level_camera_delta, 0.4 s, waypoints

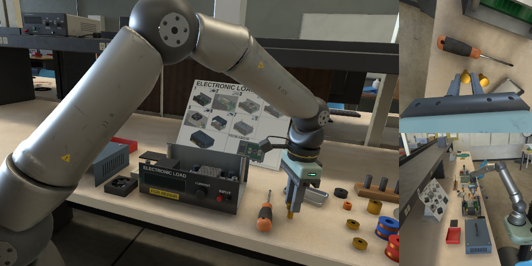R 246 342 555, 0 100 0, -6 0 100, 24. Base. Camera 388, 2 30 95, 100 -6 0

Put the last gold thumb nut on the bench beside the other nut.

R500506500500500500515 B500500500
